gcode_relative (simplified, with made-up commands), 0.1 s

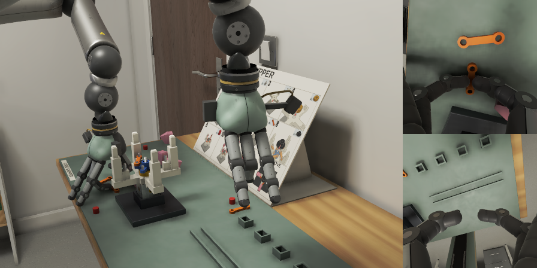R 502 -287 182, 1 0 -100, -26 -97 0, 20, tips 0 -20 129, 23 101 131, 0 18 130, -23 102 129. L 378 134 13, 0 1 -100, 96 28 0, 2, tips 0 12 129, 23 -93 137, 0 -8 131, -23 -96 135. Base. Camera 172 -856 479, 40 86 -32, 90 -43 -4

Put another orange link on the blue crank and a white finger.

T1 G91 G1 X0.0 Y0.0 Z0.0 A0.0 B0.0 C0.0 S19.3
T2 G91 G1 X0.5 Y-1.3 Z12.6 A0.0 B0.1 C0.2 S0.1
